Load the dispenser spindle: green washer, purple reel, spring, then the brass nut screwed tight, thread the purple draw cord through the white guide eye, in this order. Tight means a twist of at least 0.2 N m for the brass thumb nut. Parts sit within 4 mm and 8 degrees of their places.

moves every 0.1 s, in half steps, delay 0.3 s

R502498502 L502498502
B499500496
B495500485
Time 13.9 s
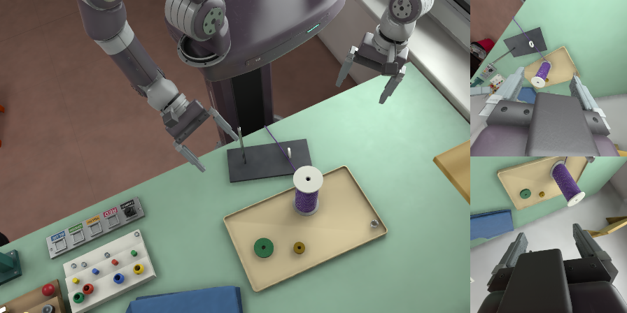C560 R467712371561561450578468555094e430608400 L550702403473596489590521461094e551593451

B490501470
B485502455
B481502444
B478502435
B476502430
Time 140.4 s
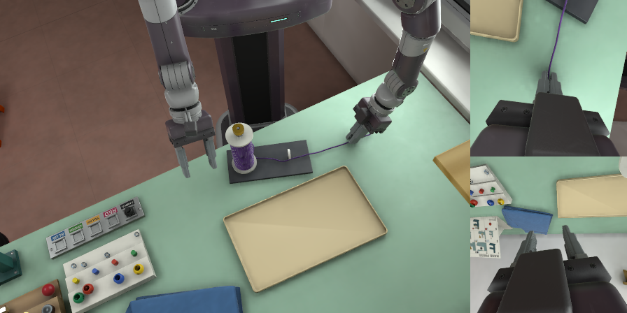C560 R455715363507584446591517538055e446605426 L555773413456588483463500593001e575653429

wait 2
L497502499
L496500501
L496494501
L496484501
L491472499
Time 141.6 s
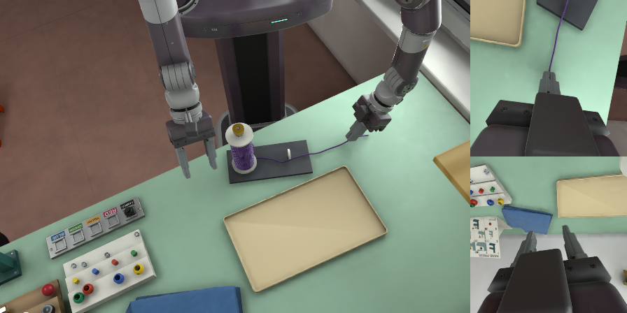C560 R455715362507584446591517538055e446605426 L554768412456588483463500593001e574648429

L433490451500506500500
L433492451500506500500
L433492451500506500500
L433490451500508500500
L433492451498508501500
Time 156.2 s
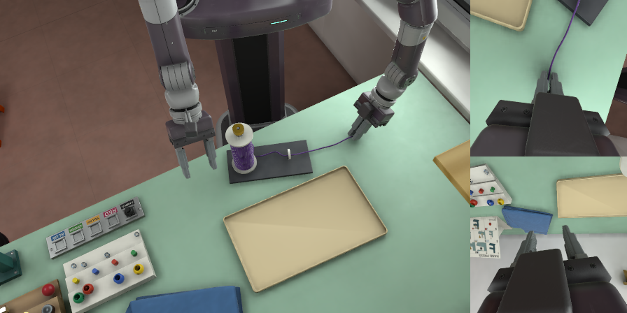C560 R455715362507584446591517538055e446605427 L557773416456586474449500586031e575654439

hold
hold
hold
L498494501
L498488501
L499474503501498502500
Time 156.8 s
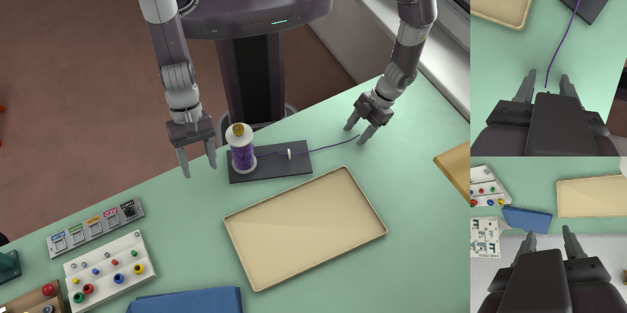C560 R455715362507584446591517538055e446605427 L557773416457586474449501586050e574654439

L501458504501496502500
L505440503499492503500
L510426503496486506500
L514420504494480508500
L515420506494478508500
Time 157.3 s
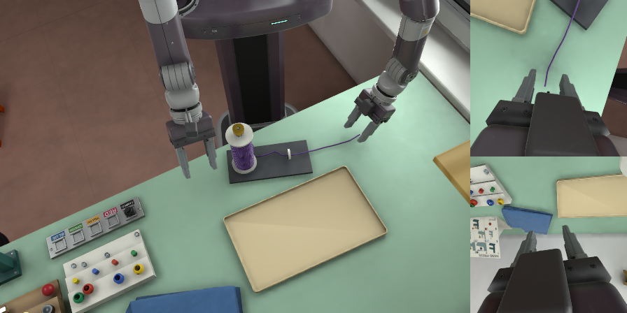C560 R455715362507584446591517538055e446605427 L557767417457586474448500585050e574649440

L512434504496482506500
L510454503497488505500
L505474503497494505500
L501488502499498503500
hold
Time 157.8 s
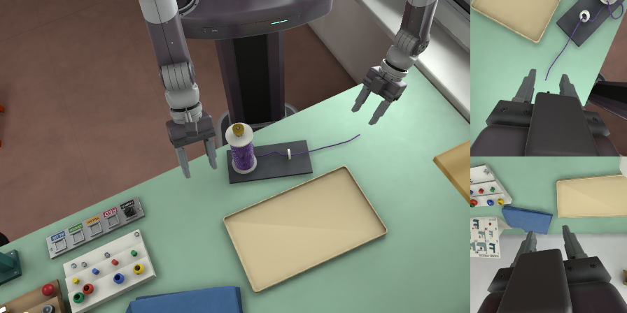C560 R455715363507584446591517538055e446605427 L561748417458583463434501575050e575632447

hold
hold
hold
L498498501
hold
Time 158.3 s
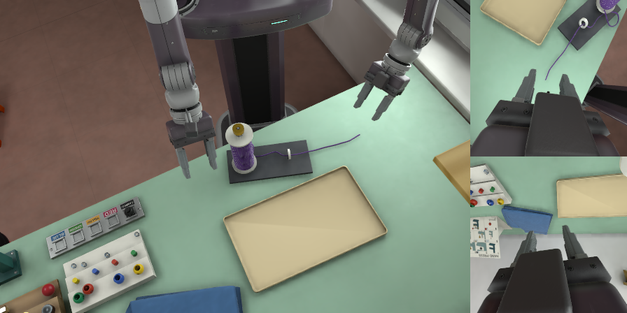C560 R455715362507584446591517538055e446605427 L562745417458582461432500573050e575629449

hold
hold
hold
hold
hold
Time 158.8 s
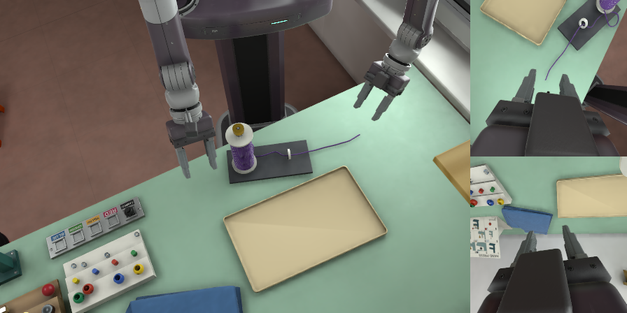C560 R455715362507584446591517538055e446605427 L562745417458582461432500573050e575629449

done
